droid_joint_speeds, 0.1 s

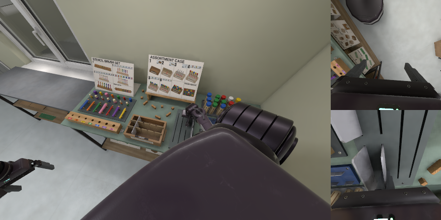R joints -16 13 28 86 -19 -61 50, 354 -503 847, 17 -25 -95, 82 57 0, 2. L joints 95 54 -113 86 -71 4 122, 510 342 1067, 0 0 -100, 0 100 0, 110. Torso joints 931. Base. Head -41 54. Camera 110 -48 1632, 44 -38 -81, -65 -76 0

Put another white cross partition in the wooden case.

[-0.04, -0.09, 0.16, 0.29, -0.15, -0.23, 0.01, 1.00, 0.00, 0.01, 0.00, 0.01, 0.00, 0.00, 0.00, 0.00, 0.001, 0.000, 0.000, 0.00, 0.00, 0.00]
